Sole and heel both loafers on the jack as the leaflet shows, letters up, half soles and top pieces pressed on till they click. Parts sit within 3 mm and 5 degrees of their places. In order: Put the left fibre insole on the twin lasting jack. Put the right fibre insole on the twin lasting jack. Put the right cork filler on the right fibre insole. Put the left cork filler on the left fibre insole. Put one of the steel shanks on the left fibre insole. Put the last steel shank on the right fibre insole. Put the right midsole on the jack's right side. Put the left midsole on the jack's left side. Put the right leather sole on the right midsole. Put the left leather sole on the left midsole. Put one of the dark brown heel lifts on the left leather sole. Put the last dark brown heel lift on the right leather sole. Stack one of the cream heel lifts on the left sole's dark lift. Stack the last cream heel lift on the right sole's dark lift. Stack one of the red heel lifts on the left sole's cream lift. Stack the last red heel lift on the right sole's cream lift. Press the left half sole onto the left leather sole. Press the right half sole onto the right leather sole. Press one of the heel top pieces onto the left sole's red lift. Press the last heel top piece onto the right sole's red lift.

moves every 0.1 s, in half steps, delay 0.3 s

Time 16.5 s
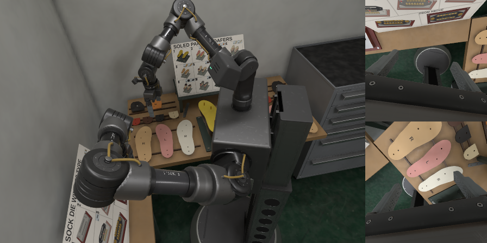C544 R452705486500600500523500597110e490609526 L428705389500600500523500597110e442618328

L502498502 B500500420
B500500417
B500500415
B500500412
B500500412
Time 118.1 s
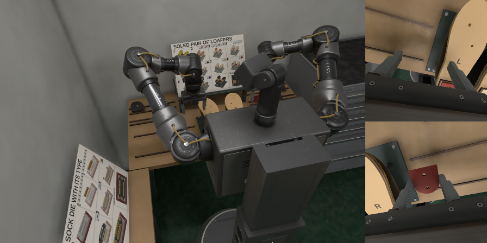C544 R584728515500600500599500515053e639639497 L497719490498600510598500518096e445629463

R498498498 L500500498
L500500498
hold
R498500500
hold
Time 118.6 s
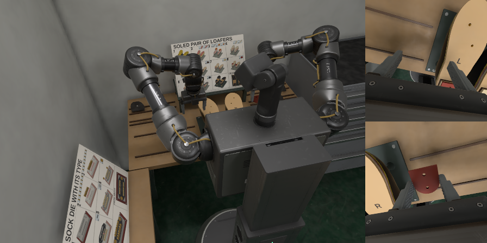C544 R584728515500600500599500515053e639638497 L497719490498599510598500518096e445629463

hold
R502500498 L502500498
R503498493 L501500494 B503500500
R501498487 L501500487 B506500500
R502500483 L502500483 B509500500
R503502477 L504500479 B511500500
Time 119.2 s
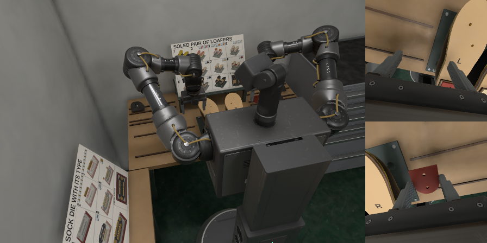C544 R584728515500600500599500515053e639639497 L497719490498599510598500518096e445629462

R504500472 L506500472e501490496 B513500500
R506500470 L506500470e501488496 B514500500
R505500468 L505500468 B515500500
R505500468 L506500470 B515500501
R504500472 L504500472 B515500501
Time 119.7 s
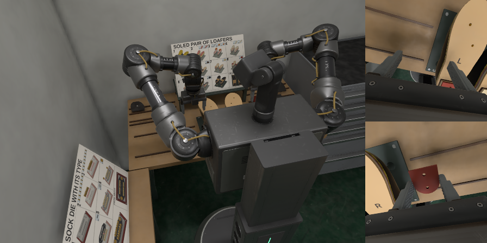C544 R584728515500600500599500515053e640638501 L497719490498599510598500518096e444628466

R505500474 L505500474 B513500500
R504500479 L503498477 B511500500
R504498481 L504498481 B508500500
R501498487 B505500500
L501500494
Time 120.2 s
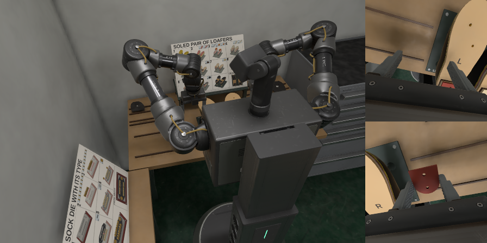C544 R583728515500600500599500515053e640638508 L496719490498599510598500519096e443626473

hold
hold
L500500500
hold
hold
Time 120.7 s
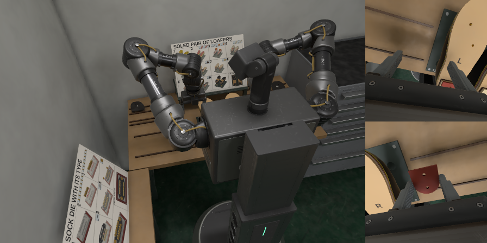C544 R583728515500600500599500515053e641638510 L496719490498599510598500518096e442625475

hold
R497496495 L495502503
R479478468e476460491 L467510526502498502500
R458460438e456438487 L435520551504498501500
R443454416e438438489 L414528564504498501500
R434460406 L408534565506498501500
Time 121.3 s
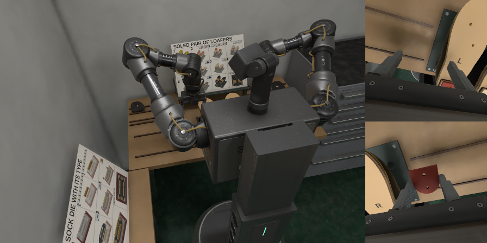C544 R583728514500600500599500515053e640638510 L496719490498599510598500518096e442626475

R432476406 L412534566506496501500
R435490408 L414534566505496503500
R435502408 L412534566505498503500
R440508413 L412536564507498503500
R452508431 L412536564e472528486
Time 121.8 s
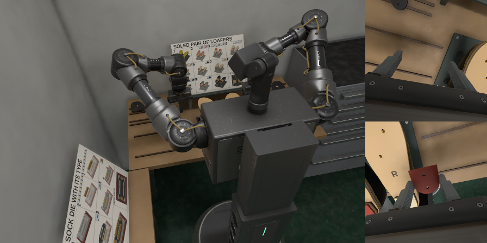C544 R570719495500600501599500515053e625625508 L477726504497599513598500521096e429635471

R467506454 L412534566507496503500
R485502479 L414532566507496503500
L414534566507496503500
L414534566
R500500500 L412534566507498503500
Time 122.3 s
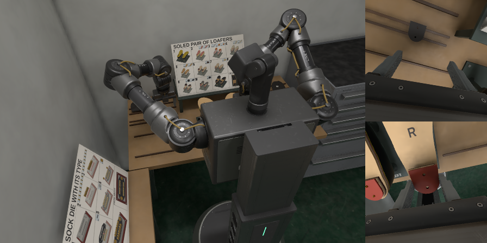C544 R557720477500600501599499515053e603623507 L456734520495598517597501523096e421643468

L413534568507496503500
L414534566507496503500
L415534568507498503500
L415532568507498503500
L418532565
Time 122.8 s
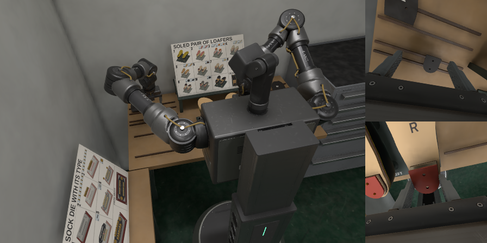C544 R556720476500600500599500515053e602623507 L434743536493598520597501526096e420652469

L425530559504498501500
L441522548504498501500
L460514533505498503500e532544526
Re499494496 L481506516
L495504505
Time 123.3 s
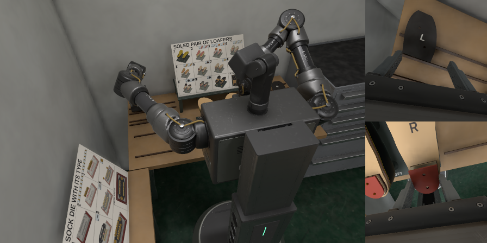C544 R556720476500600500599500515053e602623507 L413751552492597523596501528096e427663477

hold
hold
hold
R500500500
hold
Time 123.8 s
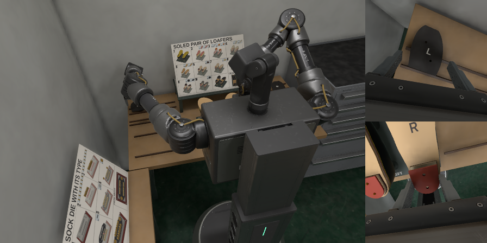C544 R556720476500600500599500515053e602622506 L408753556490596525596502529096e431668481

R502500500 L502498502
hold
hold
hold
hold
R500506500 L500510502501500504500
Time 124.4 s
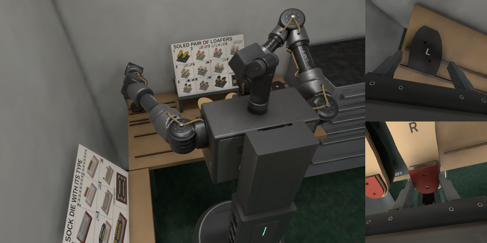C544 R556720476500600500599500515053e602622506 L408753556490596525596502529096e432668481

R500512500 L499522506499500506500
R500516500 L502532508499500506500
R500514502 L501532506499498506500
R500514500 L500532502
R500512498 L498524500
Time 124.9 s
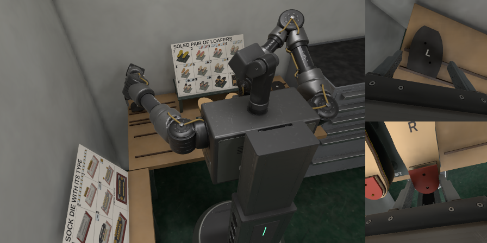C544 R556722476500600500599500515053e601623507 L408756557488596525596505529096e433670482

R502512500 L500516500
hold
hold
hold
L500500500500500500460
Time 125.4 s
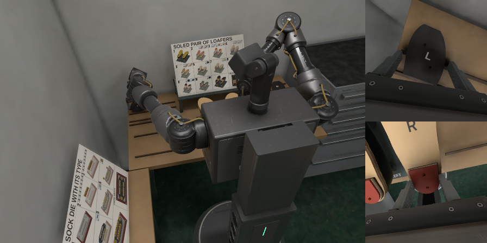C544 R556725476500600500599500515053e600626508 L408762558486596525595507530095e436675484

L500500500500500500460
L500500500500500500460
L500498500500500500460
L500498500500500500460
L500498500500500500460
L502500500500500500460
L500500498500500500469
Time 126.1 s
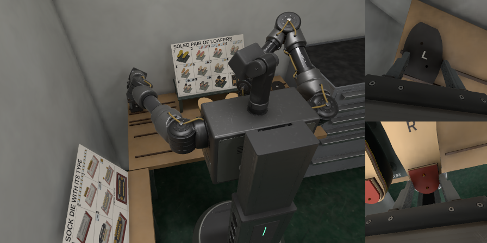C544 R556725476500600500599500515053e600626508 L408762558486596525595506529060e436675484

hold
hold
hold
hold
hold
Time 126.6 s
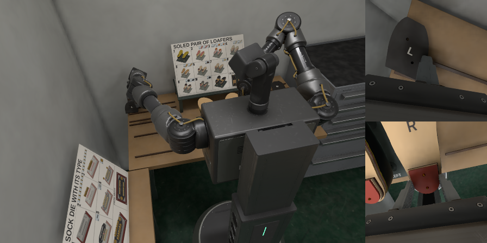C544 R556725476500600500599500515053e600626508 L408762558486596525595506529000e436675484

hold
L500482500
L498464500500502500540
L481456496502506498540
L463466490503508493540
L450476488502510491540
L459486491502510491540
L476496495501506496540
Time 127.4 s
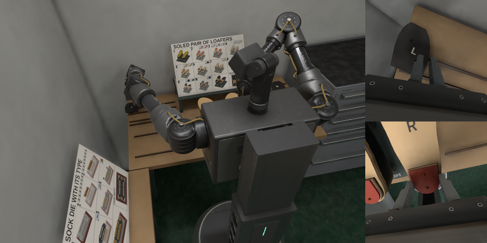C544 R556725476500600500599500515053e600626508 L406756557488596525596505527021e434672483

L491498496500502498539
L500500500500500500500
hold
hold
hold
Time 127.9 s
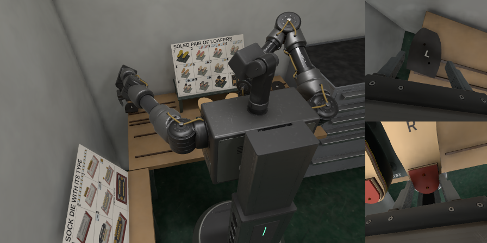C544 R556725476500600500599500515053e600626508 L398754555494596527598500522093e432672481

R502500500500500500513 L502510500
L502522500498500500500
L500532500
R500496502 L500534502
R500482502 L500532500
R506466507500500500530 L500526500
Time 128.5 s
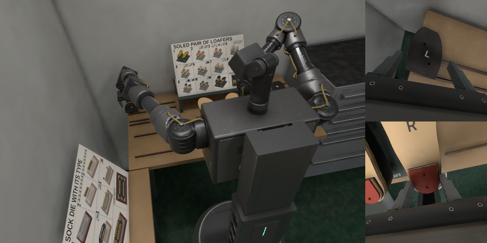C544 R557725476500600500599500515063e600626508 L398756555493596526597500522096e432673481

R525462531502500500500 L500514500
R546470560504502499500
R563484582504504501500
R569496591502506502500e607510501 L502500500500500502460
R570506593502504502500e602520500 L500500500500500502460
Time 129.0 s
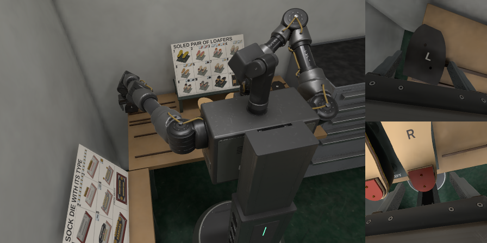C544 R559719480500600501599500515096e605622507 L398763555494596526597500522096e436680483

R570512593504504499500 L498500498500500500460
R569522589506504499500 L500500500500500500490
R569528589506506499500 L500498500500500500490
R567534590506506501500 L500498500500500500490
R567538590506506501500
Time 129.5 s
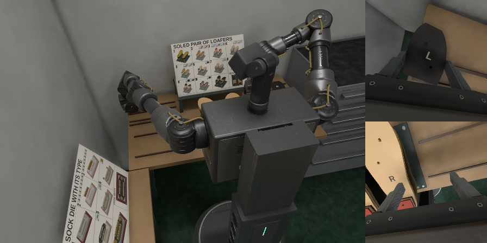C544 R576719502499600503599500512096e631626507 L398763555493596526597501522082e435680483

R566538588506506499500
R566538588506504499500e542534495
R567538590506504501500e538532494
R564538588506504501500 L500500500
R567538590506506501500
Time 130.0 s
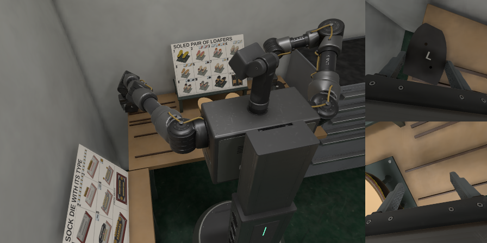C544 R593728524500600507600500507096e647636507 L398762555493596526597501522082e435680483

R565538590506506499500
R565538590506506499500
R564538588506504501500
R565538590506504501500
R565538590506504501500
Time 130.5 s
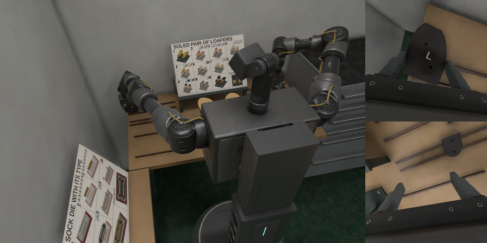C544 R610738546500599510600500503096e655645506 L398762556493596526597501522082e435680483

R563538591508506500500
R563536591
R562536587506504499500
R555532582506504499500
R542526562506504499500e469548519
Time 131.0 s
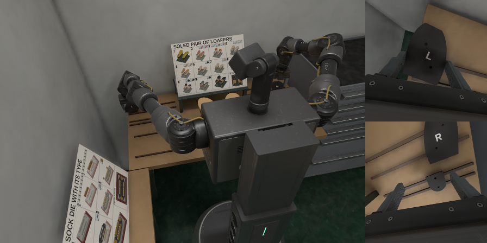C544 R627747568500599514600500498096e655653509 L398763556493596526597501522082e435680483

R528518545e475542516
R513510522e488526509
R502504510
hold
hold
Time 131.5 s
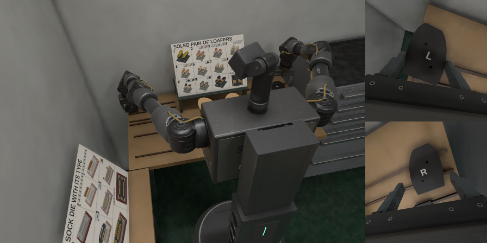C544 R638754584501599517600500496096e647664513 L398763556493596526597501522082e436680483

hold
L504480499
L509462496
L530450487
L556450475500498500500e435440455
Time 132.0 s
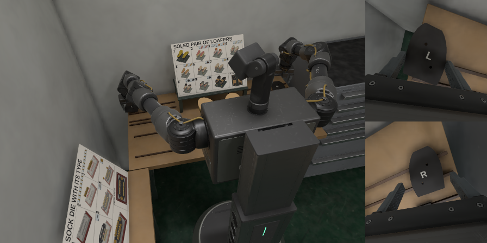C544 R638754584501598517600500496096e646665514 L398763555493596526597501522082e435680483

L581448468502498500500
L596450461502498500500
L603454457502498500500
L607458456502498500500
L607460456502498498500
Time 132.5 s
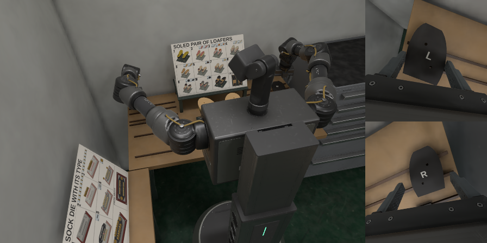C544 R638754584501598517600500496096e646666514 L410751551492596527597502524082e423667474

L606460458502498498500
L605460456502498500500e507466503
L607460456502498500500e517460511
L607460456502498500500
L607462456502496500500e534462523
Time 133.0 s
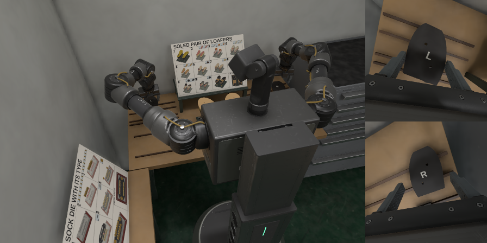C544 R638754584501598517600500496096e646666514 L436740540491595530597501525082e416659467

L606460458e549438528
L607460458500498500500e560428530
L607462456500498500500e572426531
L607464456502496500500e581434531
R500498500 L607470456502496500500e589438532
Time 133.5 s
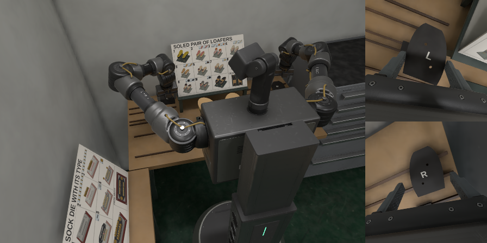C544 R638754584501598517600500496096e646665514 L462729530490594533596501527082e423648471

L611478455502498500500e601440531
L611490455502498502500e608452534
L611498455e612468535
L607506456502498500500e611482531
L602508459502498500500e619472519
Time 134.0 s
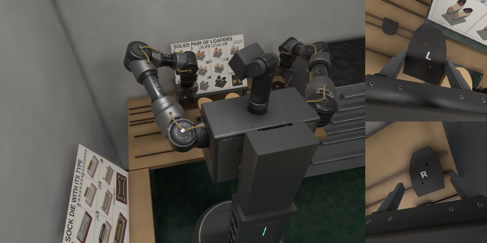C544 R638754584501598517600500496096e646665514 L489722519489593535596500530082e443631479

L581508466502498500500e604474508
L560506475e579482503
L532504487e537496502
L511502495e515502503
L500500500
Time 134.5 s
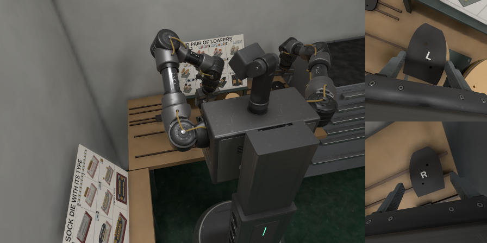C544 R638754584501598518600500496096e646665514 L513723510488592537595500532082e471624485

L500500500500500500500
hold
hold
R500512500 L500506498500496500500
R498522498 L499512496500494500500
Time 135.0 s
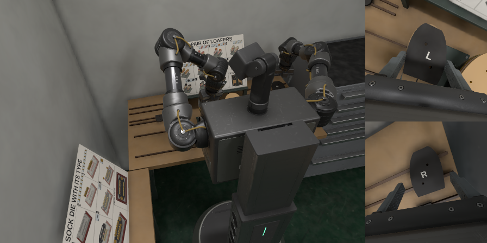C544 R638754584501598517600500496096e646665514 L516724509488592537595500531082e476623485

R498532498 L500516498
R500532500 L500518500
R500532500 L500520500
R500526500 L500522500
R498518500 L500524500
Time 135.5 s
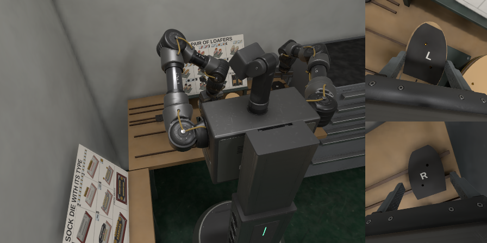C544 R638758584501598517600500496096e645668514 L516726508487592536594500534082e478625486

R500510502500502500460
R500502502500502500460 L500516500
R500500502500500500460 L498510500
R498500502500500500460 L498502500
R498500502500500500490 L500496500
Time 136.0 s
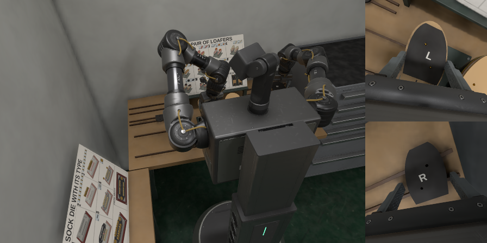C544 R638763584501598518600500495089e644672515 L516727508486592537594500534082e479626487

R500500502500500500490 L500494500
R500500500500500500490
hold
hold
hold
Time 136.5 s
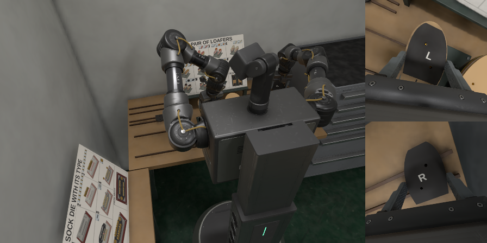C544 R638763584501598518600500495083e645671514 L516726508487592536594500534082e478625486

hold
L500500500500500500511
hold
L500502500
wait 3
L498500500493500497500
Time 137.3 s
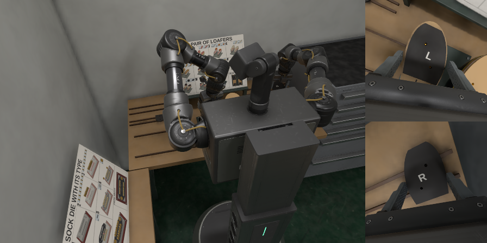C544 R638763584501598518600500495083e645671514 L516726508487592536594500534093e478625486

L498500502482504494500
L498500502471506490500
L500502502464504487500
L500502500462500486500
L500502500460500486500
L500502500469500488500
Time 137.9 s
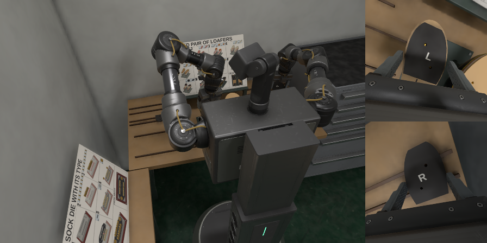C544 R638763584501598518600500495083e645671514 L516726508492597524595500532093e472627486

hold
hold
hold
L500500498500500500460
L500500500500500500460
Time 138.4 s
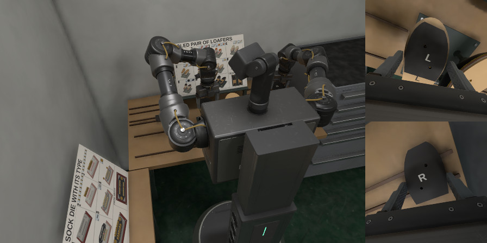C544 R638763584501598518600500495083e645671514 L516727509500600500595500532093e464632487

L500500500500500500460
L500500500500500500490
L500500500500500500490
L500500500500500500490
hold
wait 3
